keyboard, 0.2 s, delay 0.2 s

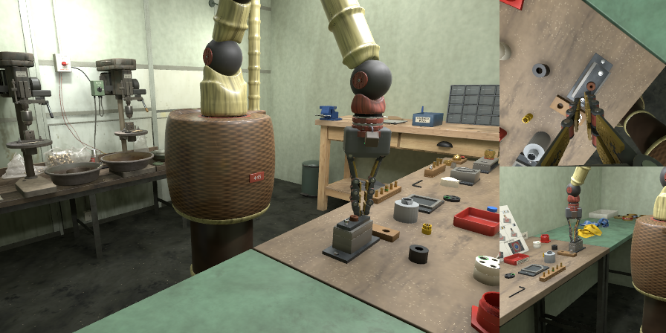R 254 266 715, 0 100 0, -99 0 17, 9. Base. Camera 1174, 0 23 97, 100 1 0

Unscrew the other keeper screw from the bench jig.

> z15
